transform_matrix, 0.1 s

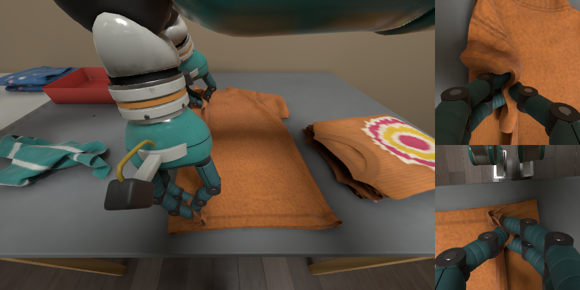R 283 39 829, -18 -11 -98, 0 99 -11, 0, tips 0 -6 145, 12 3 147, -12 5 147. L 588 43 841, 42 -21 -88, 2 -97 24, 0, tips 0 8 146, 12 -5 148, -12 -6 147. Base. Head 0 45. Camera 189 0 1046, 71 0 -71, 0 -100 0
right matrix: -0.984 0.001 -0.180 0.283 0.020 0.994 -0.105 0.039 0.179 -0.107 -0.978 0.829; gripper: 0.000; thumb: 0.000 -0.006 0.145; index: 0.012 0.003 0.147; middle: -0.012 0.005 0.147
left matrix: 0.905 0.023 0.425 0.588 0.122 -0.971 -0.206 0.043 0.408 0.238 -0.882 0.841; gripper: 0.000; thumb: 0.000 0.008 0.146; index: 0.012 -0.005 0.148; middle: -0.012 -0.006 0.147
base: 0.000 0.000 0.000
head: -0.001 0.786

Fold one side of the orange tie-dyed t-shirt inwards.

right gripper: 0.002; thumb: 0.000 -0.017 0.144; index: 0.012 0.017 0.146; middle: -0.012 0.017 0.146
left matrix: 0.905 0.023 0.425 0.588 0.122 -0.971 -0.206 0.041 0.408 0.238 -0.881 0.841; gripper: 0.013; thumb: 0.000 0.021 0.145; index: 0.012 -0.019 0.146; middle: -0.012 -0.020 0.147
